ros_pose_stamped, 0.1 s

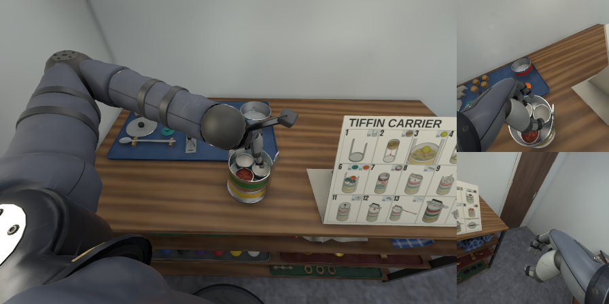R 208 -550 323, 35 -1 -94, 80 -52 30, 26, tips 15 26 124, 24 67 125, 6 67 125, -10 40 66, -21 39 59. L 455 133 159, 15 -33 -93, -91 -41 0, 34, tips 15 -13 125, 15 -80 126, 6 -44 74, -10 -40 66, -22 -39 59. Head 30 49. Camera 118 39 549, 57 33 -75, 50 -87 0
right_pose: {position: {x: 0.2080, y: -0.5499, z: 0.3230}, orientation: {x: 0.859, y: 0.480, z: 0.151, w: 0.092}}
right_gripper: {position: 0.0261}
right_thumb: {thumb_x: 0.0151, thumb_y: 0.0258, thumb_z: 0.1240}
right_index: {index_x: 0.0240, index_y: 0.0667, index_z: 0.1254}
right_middle: {middle_x: 0.0060, middle_y: 0.0671, middle_z: 0.1250}
right_ring: {ring_x: -0.0101, ring_y: 0.0402, ring_z: 0.0661}
right_little: {little_x: -0.0212, little_y: 0.0389, little_z: 0.0592}
left_pose: {position: {x: 0.4548, y: 0.1330, z: 0.1586}, orientation: {x: 0.826, y: -0.533, z: 0.154, w: 0.100}}
left_gripper: {position: 0.0339}
left_thumb: {thumb_x: 0.0148, thumb_y: -0.0130, thumb_z: 0.1245}
left_index: {index_x: 0.0151, index_y: -0.0802, index_z: 0.1258}
left_middle: {middle_x: 0.0063, middle_y: -0.0437, middle_z: 0.0742}
left_ring: {ring_x: -0.0099, ring_y: -0.0400, ring_z: 0.0664}
left_little: {little_x: -0.0216, little_y: -0.0389, little_z: 0.0593}
head: {pan: 0.520, tilt: 0.849}

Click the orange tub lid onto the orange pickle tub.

right_pose: {position: {x: 0.2079, y: -0.5498, z: 0.3231}, orientation: {x: 0.859, y: 0.480, z: 0.151, w: 0.092}}
right_thumb: {thumb_x: 0.0150, thumb_y: 0.0254, thumb_z: 0.1238}
right_index: {index_x: 0.0244, index_y: 0.0662, index_z: 0.1253}
right_middle: {middle_x: 0.0061, middle_y: 0.0668, middle_z: 0.1258}
right_ring: {ring_x: -0.0101, ring_y: 0.0403, ring_z: 0.0660}
right_little: {little_x: -0.0212, little_y: 0.0392, little_z: 0.0590}
left_pose: {position: {x: 0.4549, y: 0.1329, z: 0.1595}, orientation: {x: 0.826, y: -0.533, z: 0.155, w: 0.100}}
left_gripper: {position: 0.0304}
left_thumb: {thumb_x: 0.0148, thumb_y: -0.0170, thumb_z: 0.1245}
left_index: {index_x: 0.0151, index_y: -0.0752, index_z: 0.1258}
left_middle: {middle_x: 0.0063, middle_y: -0.0437, middle_z: 0.0743}
left_ring: {ring_x: -0.0099, ring_y: -0.0400, ring_z: 0.0658}
left_little: {little_x: -0.0211, little_y: -0.0392, little_z: 0.0593}
